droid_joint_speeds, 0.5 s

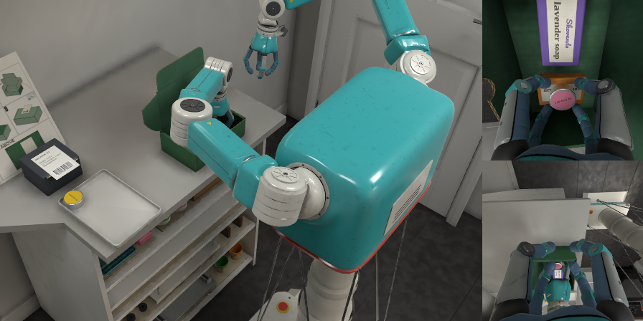R joints 115 60 -116 99 -54 59 90, 477 -219 166, 0 17 -99, -68 72 12, 34, tips 0 -24 123, 24 0 123, 0 24 123, -24 0 123. L joints 90 9 -84 59 -92 77 111, 506 -41 41, 8 -1 -100, 73 68 6, 51, tips 0 32 123, 32 0 123, 0 -33 123, -32 0 123. Torso joints 476. Base. Camera -356 917 1164, 44 -56 -70, -77 -64 3

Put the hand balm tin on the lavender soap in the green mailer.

[0.00, 0.00, 0.00, 0.00, 0.00, 0.00, 0.00, 0.73, 0.000, 0.000, 0.000, 0.000, 0.000, 0.000, 0.000, 0.000, 0.000, 0.000, 0.000, 0.000, 0.13, 0.09, 0.08, 0.09, 0.09, 0.13, 0.02, 0.59, 0.000, 0.000, 0.000, 0.000, 0.000, 0.000, 0.000, 0.000, 0.000, 0.000, 0.000, 0.000, 0.000, 0.000, 0.000, 0.000]
